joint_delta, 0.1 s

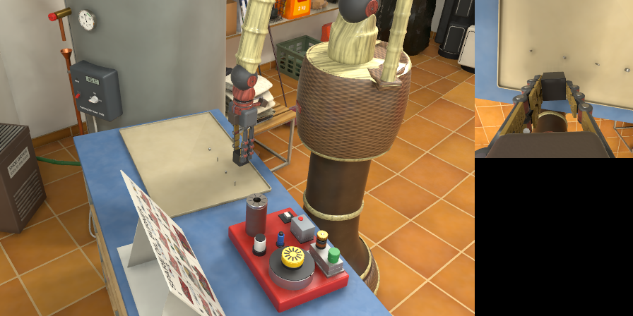R joints -25 25 43 98 -2 13 -2, 445 194 90, 0 -1 -100, 48 -88 1, 39. Torso joints 448. Base. Camera 685 1513 997, -14 -81 -57, -99 15 2

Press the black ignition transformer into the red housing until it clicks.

R459492491501521515421489 B500500500
